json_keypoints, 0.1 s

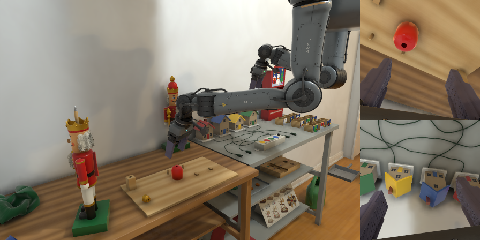R 398 -299 308, 27 -8 -96, -4 99 -9, 94. L 447 353 150, 34 3 -94, -7 100 0, 74. Base. Camera -140 1022 520, 62 -74 -27, -78 -63 -5
{"right": {"points": [364.9, -289.8, 422.8, 399.9, -356.0, 313.1, 395.2, -242.6, 302.4]}, "left": {"points": [406.7, 349.9, 263.2, 443.5, 399.9, 150.2, 450.3, 305.9, 150.2]}, "base": [0.0, 0.0, 0.000]}

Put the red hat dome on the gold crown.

{"right": {"points": [365.0, -289.5, 423.0, 400.0, -355.7, 313.2, 395.3, -242.3, 302.6]}, "left": {"points": [407.0, 330.3, 230.7, 447.1, 378.3, 117.9, 448.8, 284.0, 117.8]}, "base": [0.2, 0.1, 0.000]}
